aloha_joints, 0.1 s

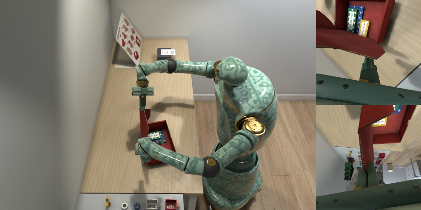R joints 101 25 -59 79 129 -95 -15, 611 -30 279, 11 67 -73, -98 -6 -21, 2. L joints 107 38 -85 69 143 -96 63, 639 180 177, 3 -50 -86, -5 86 -50, 0. Torso joints 208. Base. Camera 682 1051 1389, -10 -70 -71, -99 16 -2
[1.869, 0.655, -1.477, 1.204, 2.499, -1.672, 1.101, 0.00, 1.754, 0.437, -1.032, 1.382, 2.251, -1.658, -0.270, 0.02, 0.208, 0.000, 0.000, 0.000]

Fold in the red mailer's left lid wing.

[1.869, 0.655, -1.475, 1.210, 2.495, -1.667, 1.103, 0.00, 1.754, 0.437, -1.033, 1.380, 2.253, -1.660, -0.270, 0.00, 0.208, 0.000, 0.000, 0.000]
